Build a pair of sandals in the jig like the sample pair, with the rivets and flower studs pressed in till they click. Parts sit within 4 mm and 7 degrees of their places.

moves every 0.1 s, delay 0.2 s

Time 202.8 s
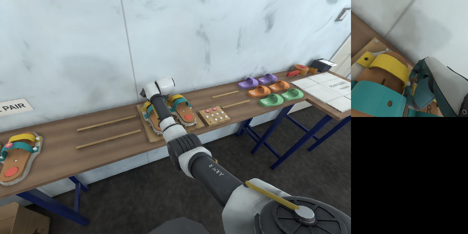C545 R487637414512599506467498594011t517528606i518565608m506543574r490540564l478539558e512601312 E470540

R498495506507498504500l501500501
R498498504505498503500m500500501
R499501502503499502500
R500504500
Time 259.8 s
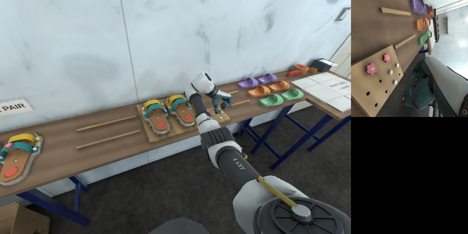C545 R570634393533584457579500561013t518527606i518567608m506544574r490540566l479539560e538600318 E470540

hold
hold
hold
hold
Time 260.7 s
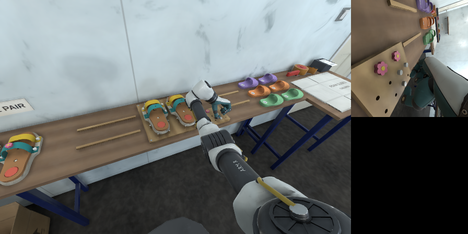C545 R571642393534584457579500562013t518527606i518567608m506544574r490540566l479539560e538601317 E470540

hold
hold
Rt500505501i500496501
hold
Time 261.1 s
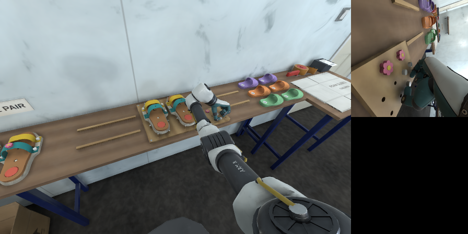C545 R571644393534584457579500562013t517527606i518567607m506544574r490540566l479539560e538602317 E470540

Rt500504500i500496500
R499500498i501495500
Rt501502500i501495500
Rt500497500
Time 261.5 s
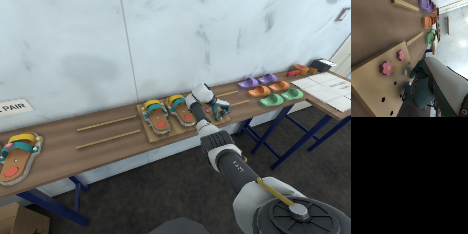C545 R571644393534584457579500562007t517531606i518562607m506544574r490540566l479539560e538602317 E470540

Ri500495500
Ri500495500
hold
Rt500501500i500499500
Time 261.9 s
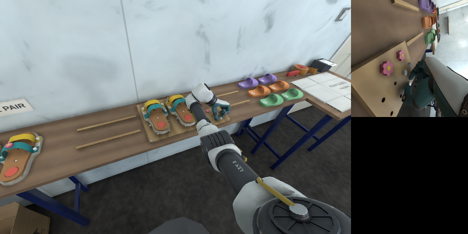C545 R571644393534584457579499562007t517529606i518558608m506544574r490540566l479539560e538601317 E470540

Rt501504499i501498499m500500498r500500498l500501498
Rm500500497r500500497l501500497
Rt501504499i501496499m500500497l501500497
Rt500503499m500500497r500500497l501501497
R500500498500500500500t500503499i500497499m500500497r500500497l500500498
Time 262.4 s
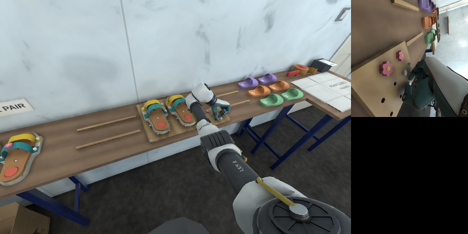C545 R571644393534584457579500562004t518532606i519558607m506544572r490540564l479539558e538601317 E470540

R500500498t500503499i500497499m500500497l500500498
Rm500500497r500500497l500500498
Rm500500497l500501498
Rm500500497r499501498
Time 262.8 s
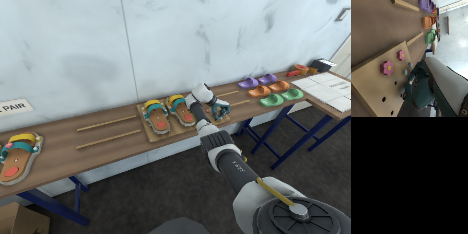C545 R571644393534584458579499562002t518533606i519557607m506544568r491540560l479539555e538602318 E470540

hold
Rm500501498l500501499
Rr500501499
R501498498
R501494498
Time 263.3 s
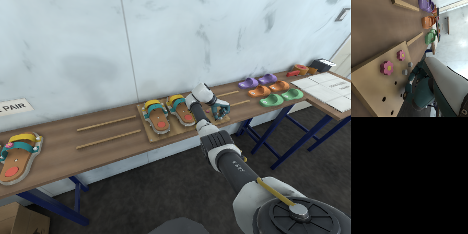C545 R571644393534584458579500562002t518534606i519557607m506545565r490541558l478541553e538602318 E470540

R501490498
R500486498i501496498r500501499
R500482498
R498478498t500501499r500501500
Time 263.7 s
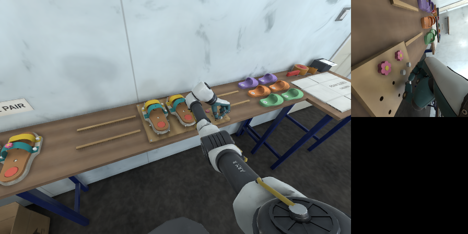C545 R571641392534584457579500562002t518534606i519557608m506545564r490542557l478541552e538602317 E470540

R489477498500497500500t499500499i500497498m500499501r500500501l500500501
R475482497500491500500m500499502r500500502l501499501
R462487496500485500500i500497499m500499503r500499502l501499502
R454489496500482500500
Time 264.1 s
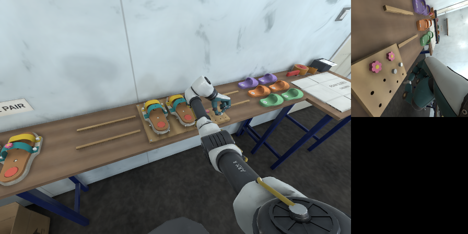C545 R566634392536584459575500566002t518533606i519557607m507544565r490542558l478541553e537603316 E470540

R450488496500481500500
R449489496500481500500
R450490496500481500500
R451490496500481500500
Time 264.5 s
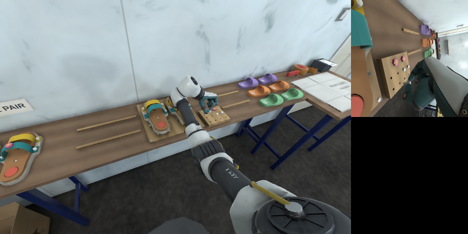C545 R544629392547584472552499585002t517533606i519556608m507544567r490541560l479540554e529609311 E470540

R450489496500481500500
R451489496500481500500
R451489496500481501500
R450489496500481501500
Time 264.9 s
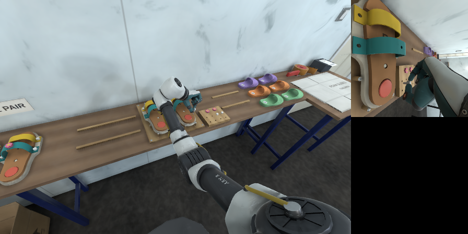C545 R524625391553584486526500596002t517533606i519556608m507544567r490541560l479540554e518612305 E470540

R451489496500481500500
R451489496500481500500
R451489496500481500500
R452490496500481500500
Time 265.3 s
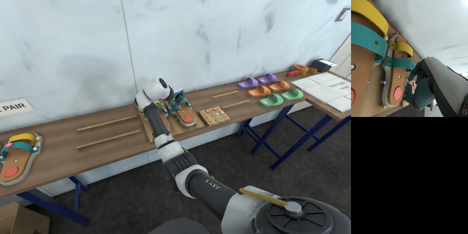C545 R506622391554584499503500600002t517533606i519556608m507544567r490541560l479540554e506611300 E470540

R451490495501481501500
R452490495501481501500
R453491496500481500500
R457495497500481500500
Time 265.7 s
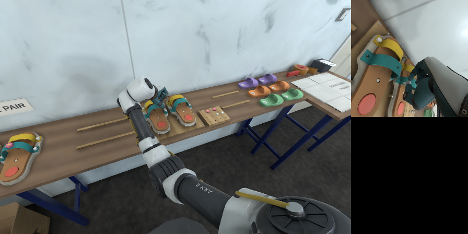C545 R486618390552584514475499597002t517533606i519556608m507544567r490541560l479540554e497609295 E470540

R464503497500484501500
R475512497500490501500
R485521497500495500500
R492527498
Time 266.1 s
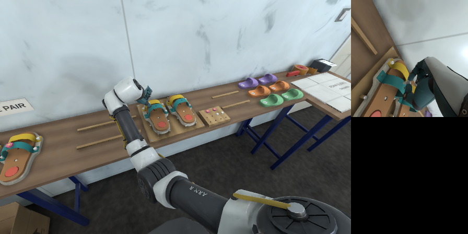C545 R470621390548584525454500589002t517533606i519556608m507544567r490541560l479540554e491607292 E470540

R496529499
R499526499
R500517499
hold
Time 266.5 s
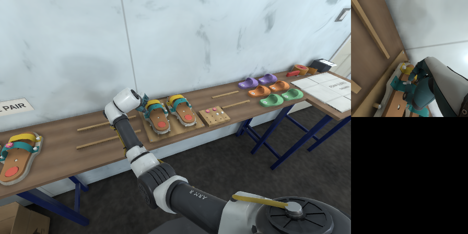C545 R468632390548584525453500588002t517533606i519556608m507544567r490541560l479540554e493610290 E470540

R500500498
R500498498
hold
R500498499
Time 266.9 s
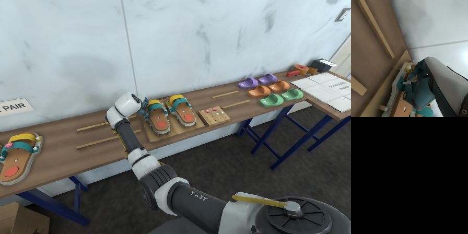C545 R468634390548584526453500588002t517533606i519556608m507544567r490541560l479540554e493611289 E470540

R499500499
R499503499
R499503499
R500502499
R500501498
